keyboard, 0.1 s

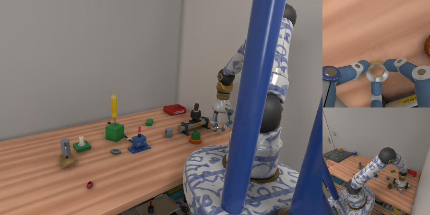R 293 453 1004, -1 100 1, -94 -1 34, 28, tips 0 -21 147, 20 11 146, -20 12 147. Base. Camera 506, 1 34 94, 100 -4 0

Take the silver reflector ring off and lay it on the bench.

> f8 s1 x15
